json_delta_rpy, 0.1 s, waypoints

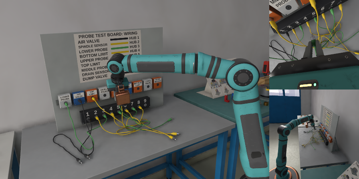R 757 193 205, 30 -23 -93, -60 -80 1, 13. Base. Camera 12 948 582, 61 -74 -30, -78 -62 -5

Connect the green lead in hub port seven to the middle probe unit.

{"arm": {"position": {"x": 75.3, "y": -4.0, "z": -6.1}, "rotation": {"roll": 0.3, "pitch": -0.3, "yaw": 7.6}, "grip": 0.00}, "base": {"forward": 0.1, "left": 0.0, "turn_left": 0.0}}
